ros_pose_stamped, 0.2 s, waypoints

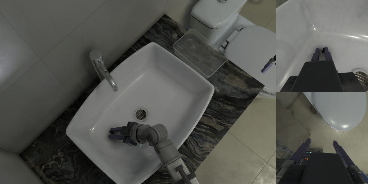R 791 -170 744, 0 0 -100, 0 -100 0, 80. L 524 559 820, 19 71 -68, 96 -28 -3, 18. Camera 311 420 1862, 35 3 -94, -4 -100 -4
right_pose: {position: {x: 0.7914, y: -0.1703, z: 0.7444}, orientation: {x: -1.000, y: 0.000, z: 0.000, w: 0.000}}
right_gripper: {position: 0.0800}
left_pose: {position: {x: 0.5239, y: 0.5587, z: 0.8205}, orientation: {x: -0.736, y: -0.546, z: -0.312, w: 0.250}}
left_gripper: {position: 0.0181}

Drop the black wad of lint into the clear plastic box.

right_pose: {position: {x: 0.7912, y: -0.1701, z: 0.7424}, orientation: {x: -1.000, y: 0.000, z: 0.000, w: 0.000}}
left_pose: {position: {x: 0.5295, y: 0.5566, z: 0.8165}, orientation: {x: -0.735, y: -0.553, z: -0.313, w: 0.237}}
left_gripper: {position: 0.0000}
